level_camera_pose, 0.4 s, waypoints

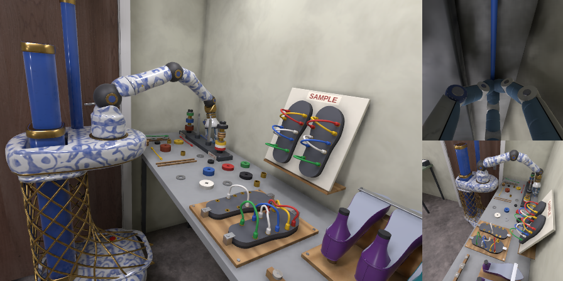R 58 434 1391, 20 97 -11, 98 -19 5, 0, tips 0 -4 145, 5 4 146, -5 4 146. Base. Camera 451, 3 29 96, 100 -9 0
R515608598520597489598481505000t500500500i500500500m500500500 B500500500

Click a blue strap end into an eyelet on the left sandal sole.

R525609579520597488598480505055t500532473i461477454m538477456
